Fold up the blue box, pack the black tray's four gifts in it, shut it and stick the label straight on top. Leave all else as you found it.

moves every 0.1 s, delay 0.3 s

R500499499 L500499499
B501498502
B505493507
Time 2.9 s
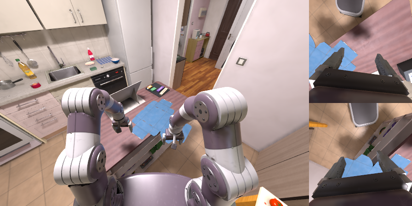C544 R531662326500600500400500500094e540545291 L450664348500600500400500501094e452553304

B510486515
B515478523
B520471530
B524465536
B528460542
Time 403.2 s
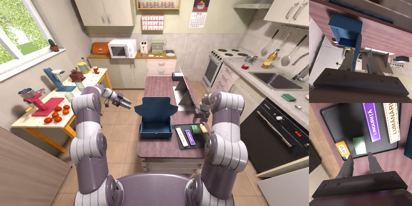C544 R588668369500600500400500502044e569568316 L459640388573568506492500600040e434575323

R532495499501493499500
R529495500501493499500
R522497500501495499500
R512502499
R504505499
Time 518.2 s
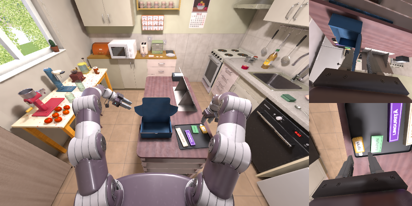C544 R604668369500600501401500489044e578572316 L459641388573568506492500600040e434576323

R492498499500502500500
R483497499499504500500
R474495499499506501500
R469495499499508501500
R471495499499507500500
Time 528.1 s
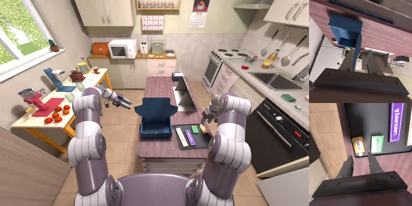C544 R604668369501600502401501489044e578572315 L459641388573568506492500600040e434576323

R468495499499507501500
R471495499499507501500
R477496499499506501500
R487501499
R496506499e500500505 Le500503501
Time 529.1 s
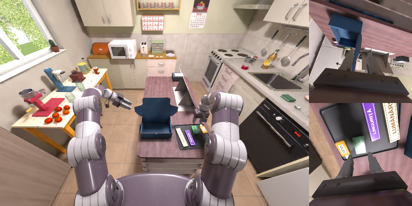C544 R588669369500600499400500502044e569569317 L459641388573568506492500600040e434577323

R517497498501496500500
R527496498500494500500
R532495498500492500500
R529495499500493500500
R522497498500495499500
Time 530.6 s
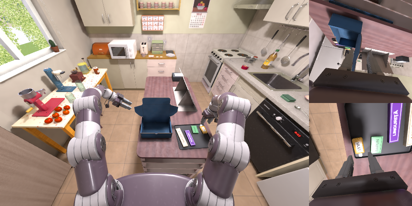C544 R604669368500600500401500489044e578572316 L459641388573568506492500600040e434577323

R470495499500508500500
R477497499500506500500
R488502499
R497506499
R500504499500500501500
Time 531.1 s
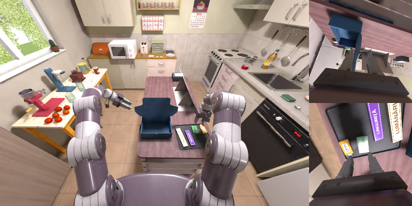C544 R590667369501600500400501501044e571568316 L459641388573568506492500600040e435577323

R500501499
hold
hold
R508498499500498500500
R517497499500496500500
R526496499500494500500
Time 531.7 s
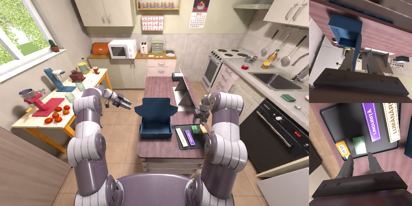C544 R588669369500600500400500503044e569569317 L459641388573568506492500600040e434577323

R531495499501492500500
R529496499501493500500
R522497499500495499500
R512501499500497499500
R504505499
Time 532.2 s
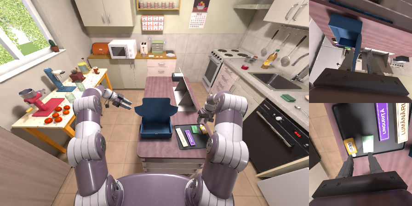C544 R598668369499600500400499494044e575570316 L459641388573568506492500600040e434577323

R500504499
hold
hold
hold
R492498499500502500500
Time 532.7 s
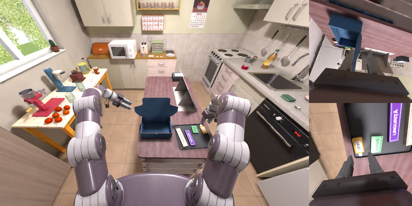C544 R604669369500600500401500489044e578573316 L459641388573568506492500600040e434577323

R483497499500504500500
R473496499500506500500
R468495499500508500500
R471495499500507500500
R478497499500505501500
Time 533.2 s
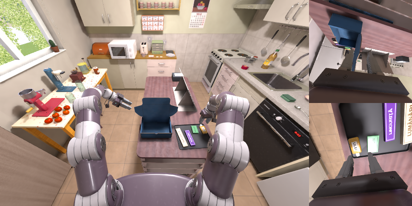C544 R599668369500600500400500493044e576571316 L459641388573568506492500600040e434577323

R488502499500503501500
R496506499
hold
R500501499
hold
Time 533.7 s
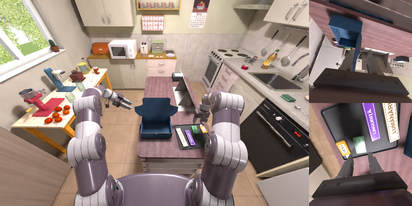C544 R588668369500600500400500503044e570568316 L459641388573568506492500600040e434577323

hold
R508498499500498500500
R518497499500496500500
R527496499500494500500
R531495499500492500500
R529495498500493500500
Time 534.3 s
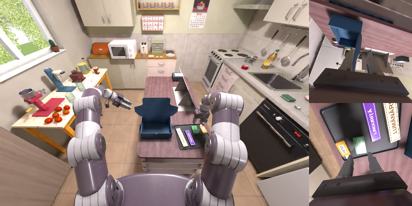C544 R589669369500600500400500502044e570569317 L459641388573568506492500600040e435577323

R523497498500495499500
R512502499500497499500
R503505499
R500504499
R499501499
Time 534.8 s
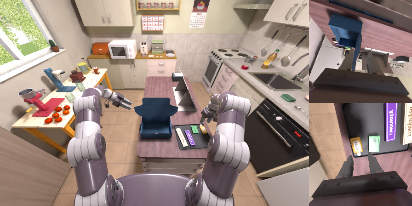C544 R603667369500600499400500490044e577572316 L459641388573568506492500600040e434577323

hold
hold
R492498499500502500500
R483497499500504500500
R473496499500506500500
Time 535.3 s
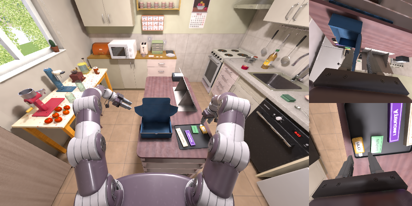C544 R604669369500600499401500489044e578573317 L459641388573568506492500600040e434577323

R468495499500508500500
R470495499500507500500
R477497499500505501500
R488501499500503501500
R496505499
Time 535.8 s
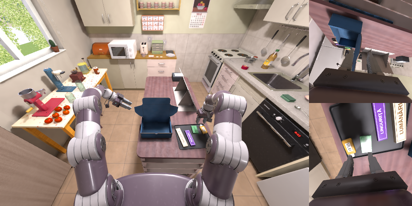C544 R592667369500600499400500499044e572569316 L459641388573568506492500600040e434577323

R500505499
hold
hold
hold
R508498499501498500500
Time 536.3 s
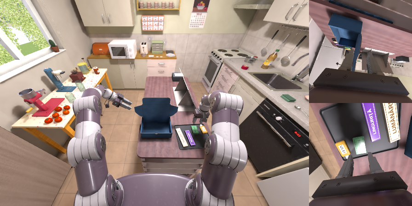C544 R588669369500600499400500503044e569569317 L459641388573568506492500600040e434577323

R517497499501496500500
R526496498500494500500
R531495498500492500500
R529495498500493500500
R523497499500495499500
R512501499500497499500
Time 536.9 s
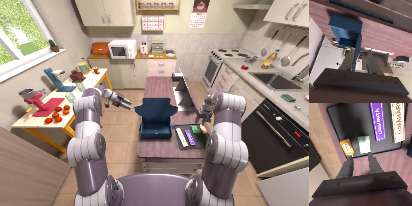C544 R594668369500600500400499497044e573570316 L459641388573568506492500600040e434577323

R503505499
R500504499
hold
hold
hold
